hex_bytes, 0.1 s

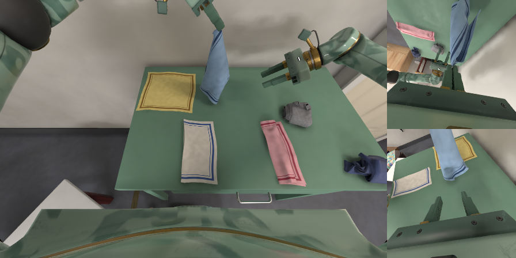R 264 377 429, -76 64 9, 14 2 99, 46. L 71 208 455, 65 76 3, -6 1 100, 2. Base. Head 0 60. Camera 1303, 0 87 50, 100 0 0

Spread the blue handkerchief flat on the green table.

7F97ED7FD86083F7A99527967CB77E8347E683EFFF800800800800800
